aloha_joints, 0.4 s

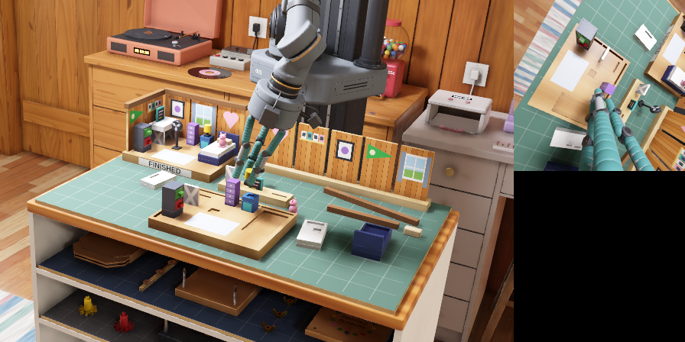R joints -43 -6 42 95 -38 60 38, 489 330 117, 16 -27 -95, 14 -95 29, 23. Torso joints 836. Base. Camera 1374 1336 681, -62 -68 -38, -76 65 7
[-0.747, -0.098, 0.735, 1.651, -0.671, 1.047, 0.666, 0.18, 0.836, 0.000, 0.000, 0.000]

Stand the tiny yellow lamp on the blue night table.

[-0.756, -0.104, 0.779, 1.655, -0.666, 1.004, 0.710, 0.13, 0.836, 0.000, 0.000, 0.000]
